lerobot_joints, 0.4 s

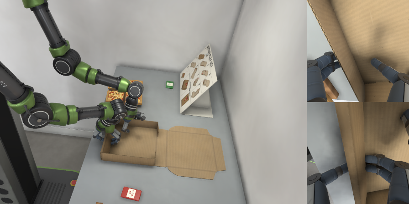R joints -35 15 61 19 -104 35, 411 41 820, 11 0 -99, 99 0 11, 24, tips 0 -19 127, 12 22 130, -12 22 130. L joints -6 12 70 25 -91 69, 514 154 839, 10 20 -97, -42 -88 -22, 58, tips 0 38 136, 12 -37 138, -12 -37 138. Torso joints 777. Base. Camera 599 -809 1828, 1 77 -64, 99 6 9
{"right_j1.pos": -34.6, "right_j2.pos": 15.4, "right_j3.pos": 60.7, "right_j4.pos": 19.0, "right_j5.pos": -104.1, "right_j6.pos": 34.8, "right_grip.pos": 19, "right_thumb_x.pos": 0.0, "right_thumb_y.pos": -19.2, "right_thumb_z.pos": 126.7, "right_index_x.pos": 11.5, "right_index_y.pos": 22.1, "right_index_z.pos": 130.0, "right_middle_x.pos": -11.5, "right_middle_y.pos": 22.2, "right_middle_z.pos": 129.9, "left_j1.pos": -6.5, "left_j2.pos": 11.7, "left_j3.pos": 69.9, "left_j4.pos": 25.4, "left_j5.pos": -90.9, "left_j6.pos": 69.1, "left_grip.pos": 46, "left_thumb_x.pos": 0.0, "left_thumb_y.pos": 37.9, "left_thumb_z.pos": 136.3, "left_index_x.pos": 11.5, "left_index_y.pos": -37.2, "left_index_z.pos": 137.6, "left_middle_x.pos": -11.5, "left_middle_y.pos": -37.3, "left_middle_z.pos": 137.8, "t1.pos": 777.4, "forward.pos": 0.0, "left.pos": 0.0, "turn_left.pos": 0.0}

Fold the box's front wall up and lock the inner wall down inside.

{"right_j1.pos": -34.8, "right_j2.pos": 15.0, "right_j3.pos": 61.3, "right_j4.pos": 18.4, "right_j5.pos": -103.5, "right_j6.pos": 34.9, "right_grip.pos": 5, "right_thumb_x.pos": 0.0, "right_thumb_y.pos": -11.1, "right_thumb_z.pos": 124.2, "right_index_x.pos": 11.5, "right_index_y.pos": 13.8, "right_index_z.pos": 127.5, "right_middle_x.pos": -11.5, "right_middle_y.pos": 14.1, "right_middle_z.pos": 127.5, "left_j1.pos": -7.5, "left_j2.pos": 11.7, "left_j3.pos": 67.7, "left_j4.pos": 23.8, "left_j5.pos": -88.2, "left_j6.pos": 69.5, "left_grip.pos": 62, "left_thumb_x.pos": 0.0, "left_thumb_y.pos": 58.1, "left_thumb_z.pos": 139.2, "left_index_x.pos": 11.5, "left_index_y.pos": -36.8, "left_index_z.pos": 137.3, "left_middle_x.pos": -11.5, "left_middle_y.pos": -37.4, "left_middle_z.pos": 137.7, "t1.pos": 776.2, "forward.pos": 0.0, "left.pos": 0.0, "turn_left.pos": 0.0}
